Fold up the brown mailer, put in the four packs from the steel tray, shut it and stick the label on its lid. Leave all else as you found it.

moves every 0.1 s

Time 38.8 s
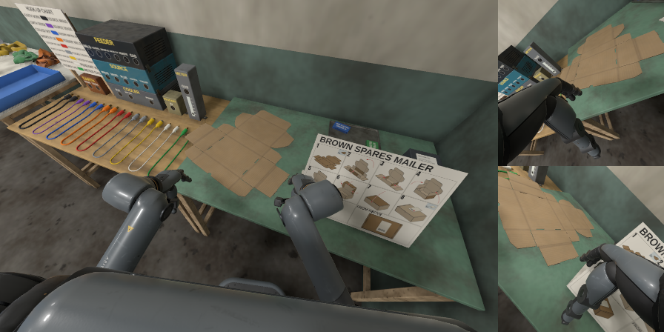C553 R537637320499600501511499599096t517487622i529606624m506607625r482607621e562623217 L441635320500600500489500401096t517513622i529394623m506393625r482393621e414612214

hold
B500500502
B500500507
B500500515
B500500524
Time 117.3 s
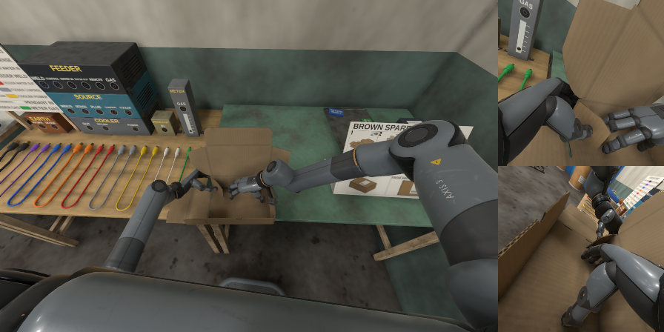C553 R497667335500600501402500520096t516484620i530611620m506614618r481614617e578560303 L464659347590543502502500400037t516482624i526430625m506428625r485428621e419619236

Rt501509502 L504502505i500505500m500507500r500505500
L504502504i499506500r500505500
Ri500495502 L504502504m500505500r500505500
Lt501497500i500501500m500500499r501507500
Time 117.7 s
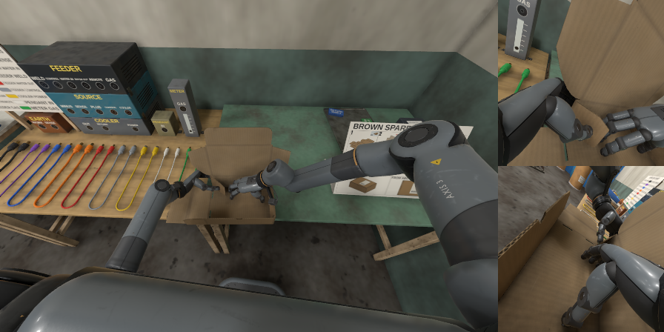C553 R497667335500600501402500520096t516485619i530611620m506614618r481614617e578560303 L465659348590543502502500400031t516483624i525436625m506435625r486434621e420620237

Lt501491499i500502499m500500499
hold
Lt501492499i500503499m500502500r500503500
L497501502t500494499i500503499m500503500
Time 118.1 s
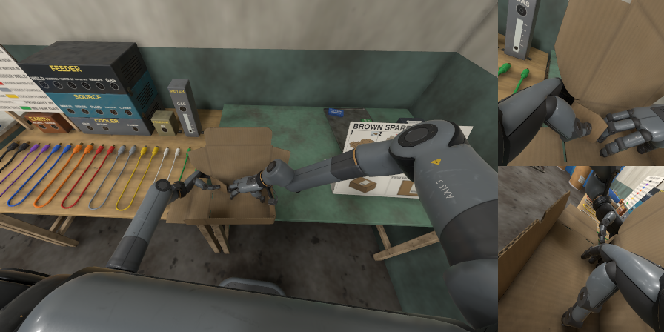C553 R497667335500600501402500520096t516485619i530611620m506615618r481614617e578560303 L466659348590543502502500400024t517477623i525438624m506435624r486440621e420620237

L494501501
L493502500t500498500i500499500m500499500r500498500
L493502499t500501501i501494501m500495501r499492500
L491502499t500505501i501489501m500490501r499487500
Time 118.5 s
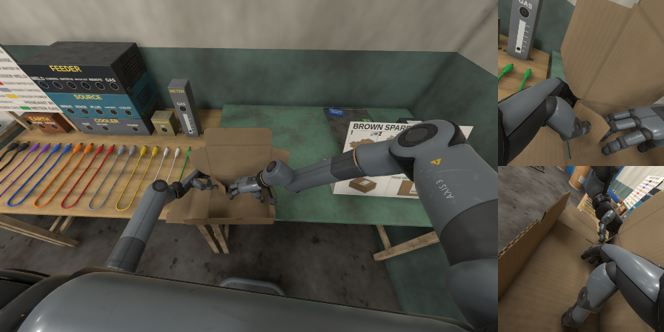C553 R497667334500600501402500520096t516485619i530611620m506615618r481614617e578560303 L463659347590543502502500400023t517475623i525436624m506435624r486438621e419619236

L490502500t500502500i501494500m500495500r499491500
L489502501t500506500i501492500m500492500r499490500
L486501501t500502500i500499500m500498500r500498500
L480500500500501502500t500507500i501494500m500494500r499494500
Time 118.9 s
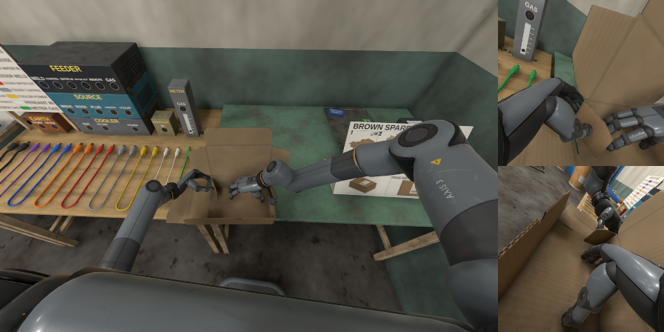C553 R497667334500600501402500520096t516485619i530611620m506615618r481614617e578560303 L458658346590543502502500400038t517481624i526427625m506426624r485426621e417619235

L473496498500501507500t500503500i500498500m500498500r500498500
L464486490499500515500t500506500i501493500m500493500r499493500
L458478481499499521500t500501500i500498500m500498500r500498500
L461477471500500520500t500505500i501493500m500493500r499494500
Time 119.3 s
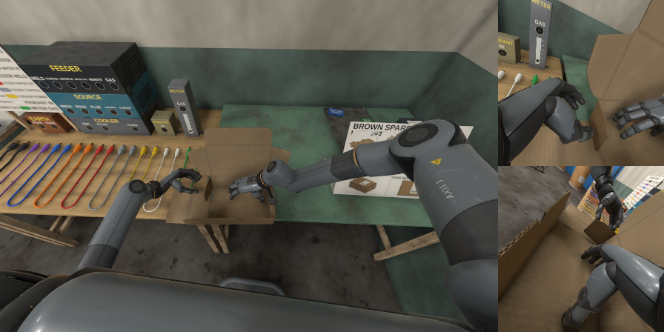C553 R497667334500600501402500520096t516485619i530611620m506615618r481614617e578560302 L443653340580561502502500400048t517486624i526421625m506421624r485421621e408613228

L469482462500500515500
L482492454499500505500m500496500
L493500447499501497500i500499500
L497503444500501493500
